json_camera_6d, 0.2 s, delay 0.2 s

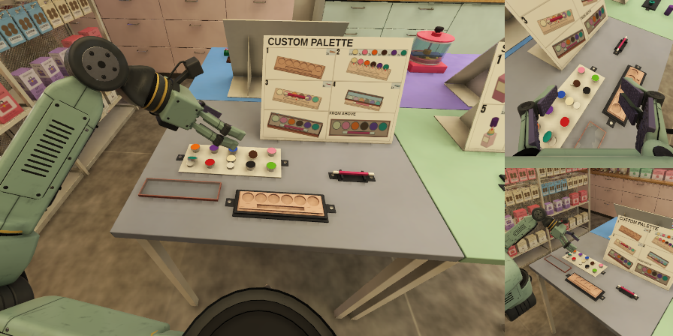R -59 -92 495, 66 21 72, 47 63 -62, 97. Camera 473, 0 -69 -73
{"arm": {"position": [-0.059, -0.092, 0.495], "rotation": [0.584, -0.749, -0.313, 0.472, 0.627, -0.620], "gripper": 0.097}}

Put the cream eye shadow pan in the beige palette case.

{"arm": {"position": [-0.060, -0.091, 0.528], "rotation": [0.566, -0.822, -0.059, 0.651, 0.490, -0.580], "gripper": 0.040}}
